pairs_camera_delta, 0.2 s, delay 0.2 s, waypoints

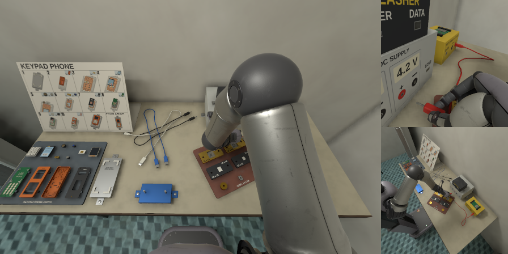R 168 26 664, 1 -1 100, 100 0 -1, 0, tips 14 29 104, 14 47 106, 5 38 53, -8 36 47. Base. Camera 587, 0 -61 -79

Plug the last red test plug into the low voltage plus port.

position x=+1 y=-14 z=+9 rotation rx=+0.0 ry=+0.0 rz=+0.0 grip=+1 thumb thumb_x=+1 thumb_y=+21 thumb_z=-9 index index_x=+4 index_y=-21 index_z=-11 middle middle_x=+0 middle_y=+0 middle_z=+0 ring ring_x=+0 ring_y=+0 ring_z=+0 | base forward=+0 left=+0 turn_left=+0.1
